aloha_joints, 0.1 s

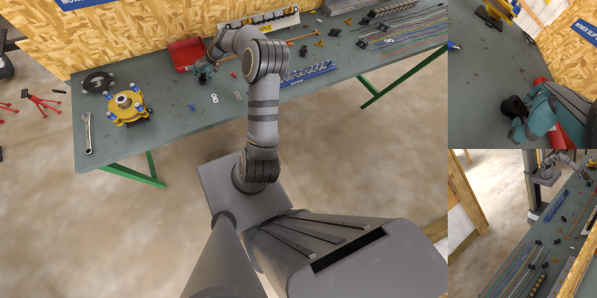R joints 22 41 18 81 30 45 -81, 586 10 16, 0 0 -100, 62 78 0, 20, tips 14 17 90, 14 62 91, 6 36 62. Torso joints 513. Base. Camera -8 138 579, 34 -14 -93, -37 -93 0
[0.389, 0.712, 0.314, 1.416, 0.516, 0.782, -1.406, 0.24, 0.014, 0.017, 0.090, 0.014, 0.062, 0.091, 0.006, 0.036, 0.062, 0.513, 0.000, 0.000, 0.000]

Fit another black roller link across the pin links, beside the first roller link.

[0.389, 0.712, 0.314, 1.416, 0.516, 0.782, -1.406, 0.15, 0.015, 0.022, 0.090, 0.015, 0.057, 0.091, 0.006, 0.036, 0.062, 0.513, 0.000, 0.000, 0.000]
